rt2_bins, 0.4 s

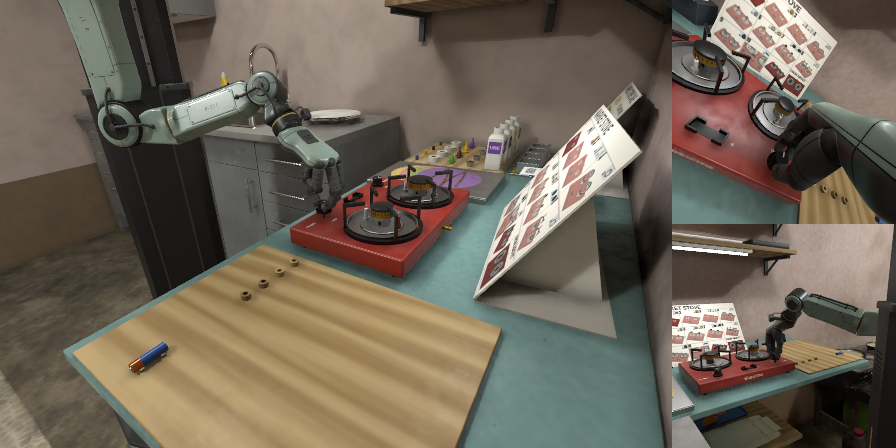R 299 403 92, 4 0 -100, 83 56 3, 16, tips 19 37 148, 31 73 150, 8 73 151, -14 52 67. Base. Camera 1005 258 373, -88 21 -43, 26 97 -4

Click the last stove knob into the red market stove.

0 128 128 126 128 128 128 252 128 128 128 128 128 128 128 128 128 128 128 128 128 128 128
